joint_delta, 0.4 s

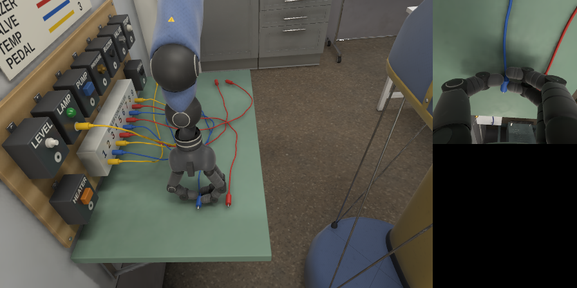R joints 99 12 -124 106 -51 0 -1, 655 78 809, -1 11 -99, -100 -4 0, 4, tips 0 -14 157, 15 11 159, -15 15 159. Torso joints 731. Base. Camera 534 523 1410, 10 -73 -67, -99 -4 -9

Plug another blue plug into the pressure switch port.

R516501504510496511509496t500510494i500495497m500489496 T499 B500500500
